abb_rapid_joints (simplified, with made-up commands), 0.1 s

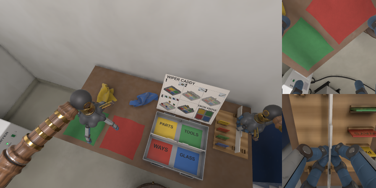R joints 36 65 -96 56 72 -71 -21, 802 -323 89, 0 0 -100, 71 71 0, 2, tips 0 -10 178, 12 2 179, 1 12 178, -10 0 177. L joints 95 69 -97 117 68 -94 114, 486 537 278, 0 0 -100, 2 -100 0, 195, tips 0 110 179, 110 0 179, 0 -110 179, -110 0 179. Torso joints 589. Base. Camera 315 229 1090, 45 15 -88, 32 -95 0
T_ROB_R: MoveAbsJ [36.4,64.6,-96.4,55.9,71.6,-70.7,-20.8], v10, fine, tool0;
T_ROB_R: g_MoveTo 2.5;
T_ROB_R: Set_thumb [0.0,-9.9,178.1];
T_ROB_R: Set_index [11.7,2.2,178.5];
T_ROB_R: Set_middle [1.5,12.2,177.9];
T_ROB_R: Set_ring [-10.2,-0.3,177.0];
T_ROB_L: MoveAbsJ [94.9,68.8,-96.8,117.1,67.9,-93.9,113.6], v10, fine, tool0;
T_ROB_L: g_MoveTo 195.4;
T_ROB_L: Set_thumb [0.0,109.7,178.9];
T_ROB_L: Set_index [109.8,0.0,178.8];
T_ROB_L: Set_middle [0.0,-109.8,178.8];
T_ROB_L: Set_ring [-109.8,0.0,178.8];
Set_torso [589.4];
Set_base [0.0,0.0,0.0];

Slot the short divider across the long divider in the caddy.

T_ROB_R: MoveAbsJ [37.5,66.4,-97.2,58.7,72.9,-72.0,-19.5], v150, fine, tool0;
T_ROB_R: g_MoveTo 0.0;
T_ROB_R: Set_thumb [0.0,17.9,158.2];
T_ROB_R: Set_index [-28.3,-2.8,145.5];
T_ROB_R: Set_middle [-0.4,-26.4,146.4];
T_ROB_R: Set_ring [25.7,0.8,148.1];
Set_base [0.0,0.1,0.0];
